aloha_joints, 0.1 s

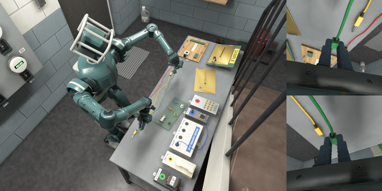R joints 104 19 -119 101 -89 89 -4, 433 -147 884, 3 -44 -90, 99 -12 10, 13. L joints 98 69 -107 104 -113 94 -47, 441 455 912, 4 45 -89, -99 -11 -10, 13. Torso joints 362. Base. Camera 776 -629 2099, -31 49 -82, 88 48 -5
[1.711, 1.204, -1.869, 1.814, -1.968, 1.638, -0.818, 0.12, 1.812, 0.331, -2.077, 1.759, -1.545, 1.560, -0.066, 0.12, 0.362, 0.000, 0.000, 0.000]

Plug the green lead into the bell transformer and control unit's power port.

[1.773, 1.168, -1.796, 1.807, -1.844, 1.691, -0.762, 0.00, 1.896, 0.429, -2.046, 1.813, -1.504, 1.525, -0.074, 0.00, 0.362, 0.000, 0.000, 0.000]
